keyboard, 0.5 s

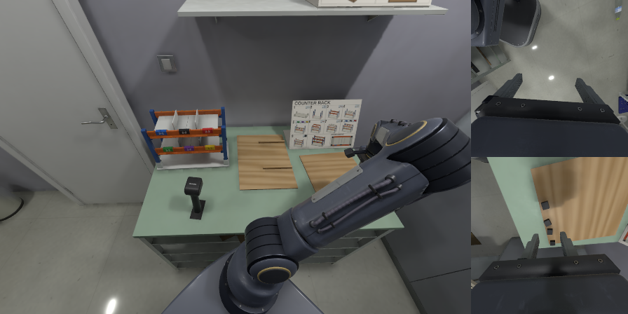R 491 584 419, 17 99 0, -1 0 100, 43. L -396 490 -307, 0 100 1, -43 0 -91, 110. Base. Head -45 48. Camera 743, 0 75 67, 100 0 0

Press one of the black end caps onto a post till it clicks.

R> d99 f61 w4 l2
